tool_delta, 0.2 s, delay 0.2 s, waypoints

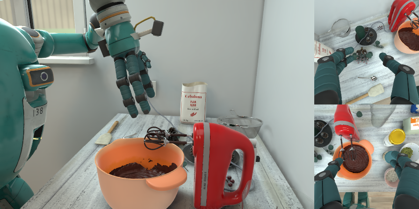R -24 119 479, 34 94 -5, -13 0 -99, 115, tips 0 -66 146, 12 65 147, -12 65 146. L -60 115 903, 65 71 -27, -50 13 -86, 60, tips 0 39 146, 12 -38 146, -12 -38 147. Base. Camera 1195, 0 27 96, 100 0 0

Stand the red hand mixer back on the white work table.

R500501500500500500501t500499500i500500500m500501501 L500499502500500500499t500500500i500500500m500500500 B500500500
